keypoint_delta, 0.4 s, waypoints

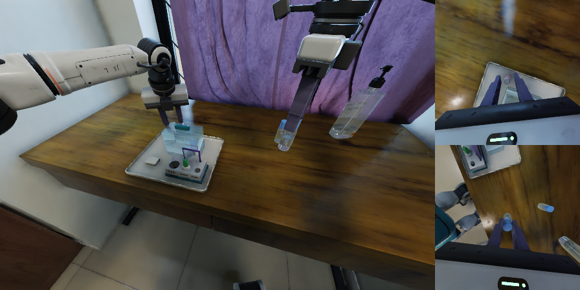R 177 187 287, 0 100 1, 63 0 78, 24. L -165 324 465, -5 97 24, 97 0 23, 37. Base. Head -6 42. Camera 380, 0 67 74, 100 0 0

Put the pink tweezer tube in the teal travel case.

R500500500515500518485500482 L500500500476500494524500505 B500500500
